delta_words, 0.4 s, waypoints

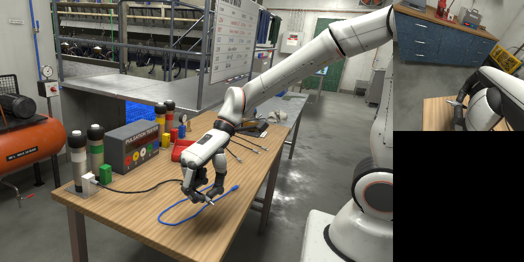R 54 419 589, 10 97 -21, -88 -1 -48, 0, tips 24 52 154, 27 79 156, 9 64 89, -14 60 80, -31 59 72. Base. Camera 531, 3 35 94, 100 -8 0

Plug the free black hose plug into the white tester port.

R left 1 up 5 away 3 tipright 1t506527484i504475483m500500500r500500500l501499500 B500500500
